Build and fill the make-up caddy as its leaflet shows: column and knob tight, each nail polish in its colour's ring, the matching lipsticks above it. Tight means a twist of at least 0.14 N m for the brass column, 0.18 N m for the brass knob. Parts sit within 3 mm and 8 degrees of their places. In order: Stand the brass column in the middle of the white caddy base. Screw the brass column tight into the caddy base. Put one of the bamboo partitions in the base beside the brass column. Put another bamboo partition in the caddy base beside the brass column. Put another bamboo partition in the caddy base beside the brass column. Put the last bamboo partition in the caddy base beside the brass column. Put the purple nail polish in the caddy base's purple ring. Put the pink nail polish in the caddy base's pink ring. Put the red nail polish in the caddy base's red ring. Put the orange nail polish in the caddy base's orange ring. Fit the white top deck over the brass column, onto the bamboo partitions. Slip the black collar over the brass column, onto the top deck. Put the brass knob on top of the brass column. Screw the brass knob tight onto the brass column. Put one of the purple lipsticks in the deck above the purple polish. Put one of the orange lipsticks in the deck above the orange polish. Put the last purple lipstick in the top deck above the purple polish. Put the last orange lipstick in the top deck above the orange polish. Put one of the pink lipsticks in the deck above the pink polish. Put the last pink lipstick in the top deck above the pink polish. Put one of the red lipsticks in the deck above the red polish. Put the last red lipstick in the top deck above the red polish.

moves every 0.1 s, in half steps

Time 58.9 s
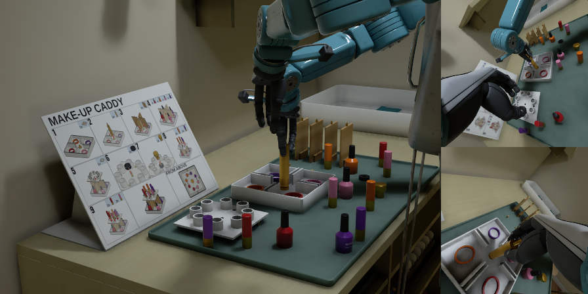C517 R538616610500600500536500593016t515531625i524562626m506560625e594547611 L523583543500600500520500402035t515478624i524428625m506428625e538517450

hold
Rt503513496i498492497m500495498
R499500501t501505499i499497499m500498499
R499500501500498500500t500499500i500501500m500501500
R499500501500494500500t500499500
R499500501500472500500t500498500i500502500m500502500e506500536
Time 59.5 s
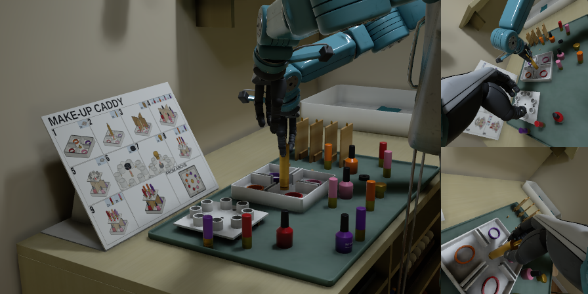C517 R538616611500600500534500594019t515529625i524564626m506562625e594547612 L523583543500600500520500402035t515478624i524428625m506428625e538517450

R499500501500444500500t501498500i500502500m500502500
R500502500500418500500t501496500i500505500m500506500
R501502499499402499500t500497500m500506500e543518588
R501500499499398499500m500504500
